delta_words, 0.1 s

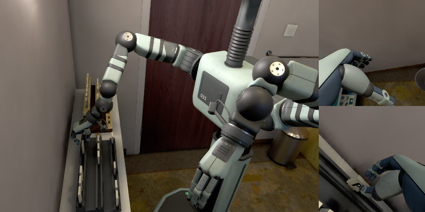R -259 741 803, 0 100 1, -98 0 -20, 20, tips 12 23 104, 19 55 106, 5 56 105, -8 34 55. L 142 429 356, 0 100 0, 67 0 74, 81, tips 13 10 103, 18 -89 104, 3 -89 105, -11 -90 102. Base. Camera 862, 5 55 83, 100 -10 0

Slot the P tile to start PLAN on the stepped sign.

R down 14 tipaway 0 close 8t501507499i500496499m500497499r500500498 L right 0 B500500500
